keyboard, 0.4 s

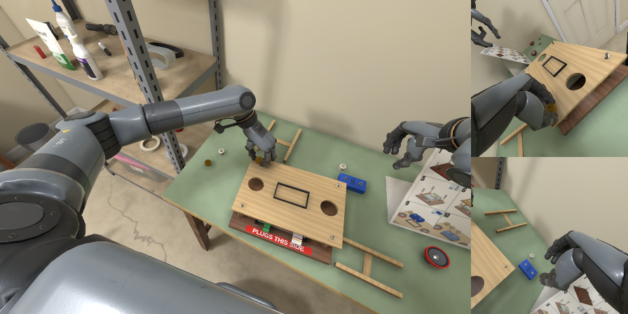R 390 410 310, 1 100 -2, 13 2 99, 30, tips 17 24 123, 26 70 124, 6 70 125, -13 40 67. L 77 564 415, 0 100 0, -86 0 52, 16, tips 17 -31 123, 25 -64 125, 6 -64 125, -13 -42 57. Base. Camera 1493, 0 80 60, 100 0 0

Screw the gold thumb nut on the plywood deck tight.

L> d1 e47 x15
